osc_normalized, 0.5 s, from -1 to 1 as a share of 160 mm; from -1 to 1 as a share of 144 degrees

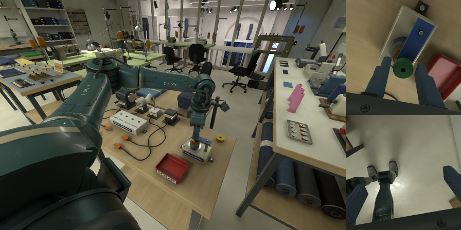R 378 -332 181, 0 0 -100, 0 -100 0, 110. L 467 262 120, -1 1 -100, -92 -40 1, 36. Base. Head 42 35. Camera 95 59 500, 61 55 -57, 67 -74 0

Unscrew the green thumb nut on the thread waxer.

[0.000, 0.000, 0.000, 0.000, 0.000, 0.000, -1.00, -0.006, 0.000, -0.004, -0.005, 0.004, -0.413, 0.35, 0.000, 0.000, 0.000, 0.000, 0.000]
